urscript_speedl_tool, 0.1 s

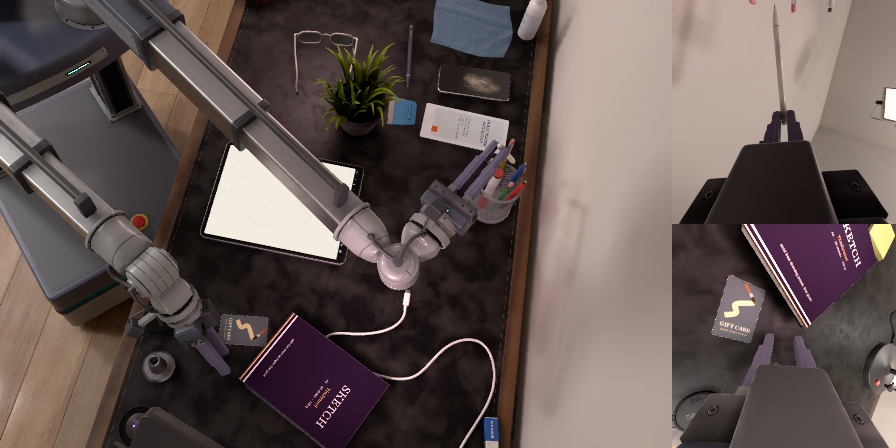R -143 1234 310, 37 87 -32, 16 -40 -90, 30. L 291 975 576, 65 -22 73, -73 10 67, 8. Camera 1274, 4 91 42, 100 -4 0

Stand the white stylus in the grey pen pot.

speedl(in_tool([0.000, 0.000, 0.000, 0.00, 0.00, 0.00]), a=5) # right
rq_move(161) # right
speedl(in_tool([0.035, 0.004, 0.011, -0.06, 0.12, 0.00]), a=5) # left
rq_move(255) # left
